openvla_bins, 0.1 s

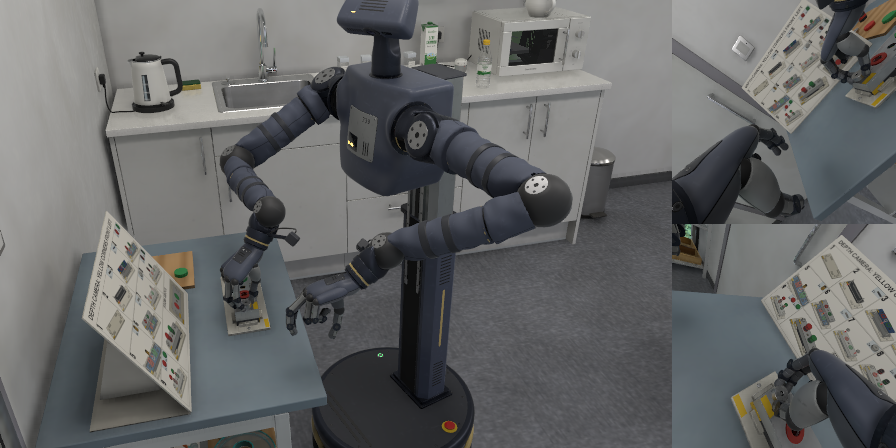R -212 184 1424, 3 88 47, -71 35 -61, 14, tips 14 31 124, 24 60 125, 6 60 125, -10 41 57, -22 41 52. L -46 215 1234, -23 95 22, 95 17 24, 66, tips 15 -6 125, 24 -87 125, 7 -87 125, -10 -40 66, -21 -39 59. Base. Camera 897, -2 -88 -48

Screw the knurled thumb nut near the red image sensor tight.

128 128 128 130 164 147 1 128 128 128 128 128 128 128 128 128 128 128 128 128 128 128 128 128 128 128 128 128 175 128 128 128 128 128 128 128 128 128 128 128 128 128 128 128 128 128 128
